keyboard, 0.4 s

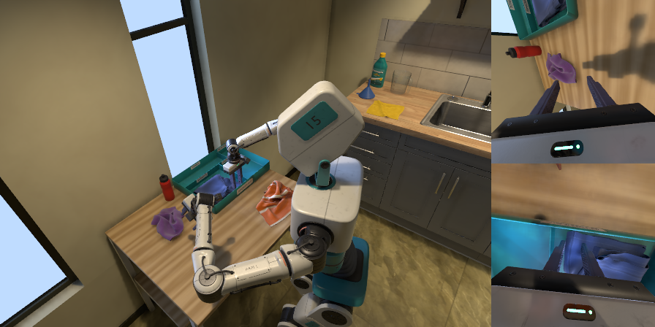R -124 1107 1227, 1 100 0, -66 0 -75, 40. L -309 963 852, -42 82 40, 61 58 -55, 70. Base. Camera 1132, -4 62 79, 100 7 0

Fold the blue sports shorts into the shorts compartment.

R> a1 f1 s1 x10
